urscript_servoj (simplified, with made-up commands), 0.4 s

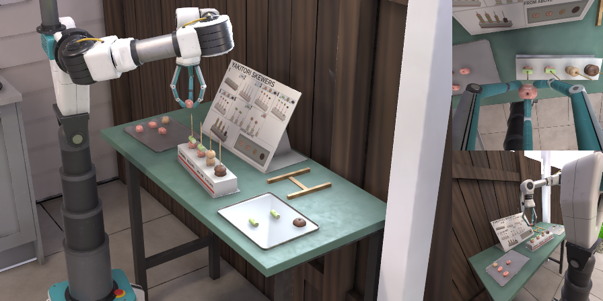R joints 107 34 -104 113 -79 81 13, 400 -46 225, 0 0 -100, -46 -89 0, 26, tips 0 -19 199, 16 10 199, -17 10 200. Torso joints 472. Base. Camera -357 -2137 1156, 35 82 -45, 92 -40 -1
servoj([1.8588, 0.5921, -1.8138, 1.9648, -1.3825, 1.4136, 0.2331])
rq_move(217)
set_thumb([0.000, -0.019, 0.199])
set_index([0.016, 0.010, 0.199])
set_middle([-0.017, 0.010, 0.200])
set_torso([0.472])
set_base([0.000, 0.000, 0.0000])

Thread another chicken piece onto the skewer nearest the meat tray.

servoj([1.8311, 0.5823, -1.8336, 1.9455, -1.4203, 1.3910, 0.2695])
rq_move(239)
set_thumb([0.000, -0.014, 0.198])
set_index([0.009, 0.006, 0.197])
set_middle([-0.008, 0.005, 0.197])
